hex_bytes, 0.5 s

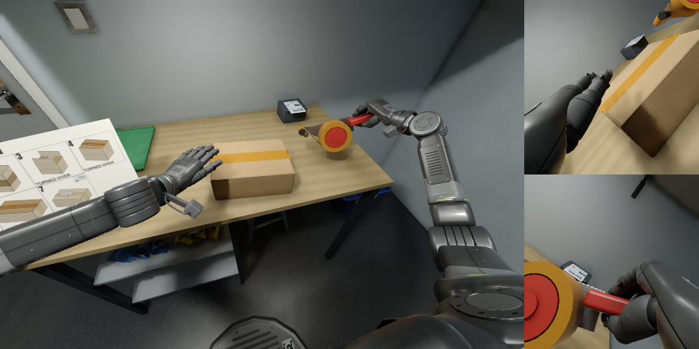R 345 373 629, -28 78 56, -29 -62 73, 1, tips 14 37 122, 19 57 125, 5 48 121, -12 49 119, -29 52 108. L -160 427 372, 12 91 40, -27 41 -87, 29, tips 56 -104 74, 27 -143 97, 5 -153 102, -17 -144 98, -40 -123 85. Base. Head -17 43. Camera 549, 1 72 69, 100 -1 0

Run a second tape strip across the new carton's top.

7816509FF98B86BC26FFF7F77F88117FA81D8038008008008008008007F17FB7FC7FD80B7FB800800800B27800800800800800800800800800800800800800800800800800800800800
